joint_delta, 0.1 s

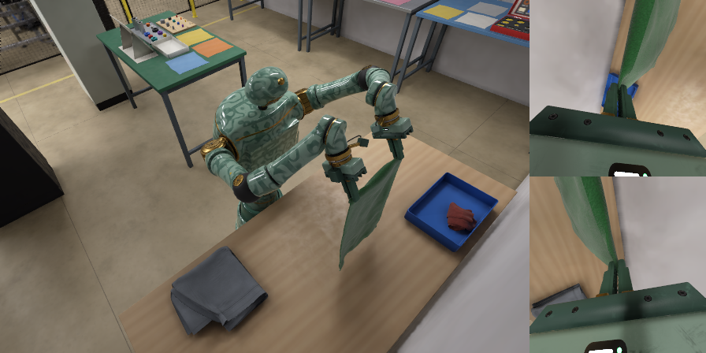R joints 116 16 -63 74 123 -138 13, 592 -103 1286, 52 0 -85, 85 3 52, 4. L joints 133 24 -92 78 129 -111 0, 588 132 1284, 52 2 -85, -85 -1 -52, 4. Torso joints 309. Base. Camera 838 -603 1975, -53 40 -75, 66 75 -6

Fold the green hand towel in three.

R494500502502491504496499 L494502500505491506501496 B500500500
